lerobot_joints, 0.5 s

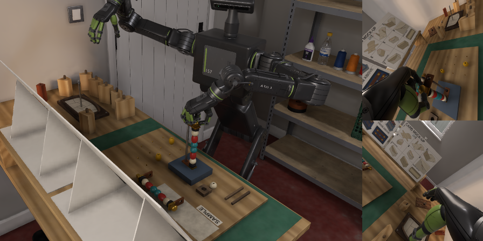R joints 123 71 -75 103 -89 101 -148, 417 -365 402, 0 0 -100, 100 0 0, 96, tips 15 -12 123, 21 106 124, 4 106 125, -13 107 122, -28 104 102. L joints 99 53 -86 100 101 -63 -6, 503 165 220, 1 1 -100, -59 81 0, 9, tips 17 -30 107, 18 -62 108, 7 -45 62, -10 -43 56, -22 -41 51. Torso joints 425. Base. Camera 1345 712 817, -70 -51 -50, -61 79 5
{"right_j1.pos": 122.8, "right_j2.pos": 70.9, "right_j3.pos": -75.5, "right_j4.pos": 102.6, "right_j5.pos": -89.0, "right_j6.pos": 100.6, "right_j7.pos": -148.4, "right_grip.pos": 100, "right_thumb_x.pos": 15.0, "right_thumb_y.pos": -12.0, "right_thumb_z.pos": 123.1, "right_index_x.pos": 21.1, "right_index_y.pos": 105.6, "right_index_z.pos": 124.2, "right_middle_x.pos": 3.9, "right_middle_y.pos": 106.3, "right_middle_z.pos": 125.3, "right_ring_x.pos": -12.5, "right_ring_y.pos": 106.7, "right_ring_z.pos": 121.6, "right_little_x.pos": -28.1, "right_little_y.pos": 104.4, "right_little_z.pos": 102.2, "left_j1.pos": 98.9, "left_j2.pos": 52.8, "left_j3.pos": -86.1, "left_j4.pos": 100.4, "left_j5.pos": 100.6, "left_j6.pos": -62.9, "left_j7.pos": -6.4, "left_grip.pos": 9, "left_thumb_x.pos": 17.3, "left_thumb_y.pos": -29.8, "left_thumb_z.pos": 106.8, "left_index_x.pos": 17.7, "left_index_y.pos": -62.3, "left_index_z.pos": 108.3, "left_middle_x.pos": 6.6, "left_middle_y.pos": -45.2, "left_middle_z.pos": 62.4, "left_ring_x.pos": -10.0, "left_ring_y.pos": -43.3, "left_ring_z.pos": 55.8, "left_little_x.pos": -21.7, "left_little_y.pos": -41.4, "left_little_z.pos": 51.0, "t1.pos": 425.2, "forward.pos": 0.0, "left.pos": 0.0, "turn_left.pos": 0.0}

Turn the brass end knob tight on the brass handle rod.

{"right_j1.pos": 122.9, "right_j2.pos": 70.9, "right_j3.pos": -75.4, "right_j4.pos": 102.6, "right_j5.pos": -89.0, "right_j6.pos": 100.8, "right_j7.pos": -148.4, "right_grip.pos": 100, "right_thumb_x.pos": 14.9, "right_thumb_y.pos": -12.0, "right_thumb_z.pos": 123.1, "right_index_x.pos": 21.1, "right_index_y.pos": 105.6, "right_index_z.pos": 124.2, "right_middle_x.pos": 3.9, "right_middle_y.pos": 106.3, "right_middle_z.pos": 125.3, "right_ring_x.pos": -12.6, "right_ring_y.pos": 106.7, "right_ring_z.pos": 121.6, "right_little_x.pos": -28.2, "right_little_y.pos": 104.3, "right_little_z.pos": 102.2, "left_j1.pos": 93.8, "left_j2.pos": 43.5, "left_j3.pos": -79.9, "left_j4.pos": 80.6, "left_j5.pos": 120.7, "left_j6.pos": -81.4, "left_j7.pos": -55.6, "left_grip.pos": 0, "left_thumb_x.pos": 17.7, "left_thumb_y.pos": -38.2, "left_thumb_z.pos": 103.0, "left_index_x.pos": 20.0, "left_index_y.pos": -52.2, "left_index_z.pos": 103.7, "left_middle_x.pos": 6.6, "left_middle_y.pos": -45.2, "left_middle_z.pos": 62.3, "left_ring_x.pos": -10.1, "left_ring_y.pos": -43.6, "left_ring_z.pos": 55.6, "left_little_x.pos": -21.0, "left_little_y.pos": -40.5, "left_little_z.pos": 51.7, "t1.pos": 424.7, "forward.pos": 0.2, "left.pos": 0.1, "turn_left.pos": 0.0}
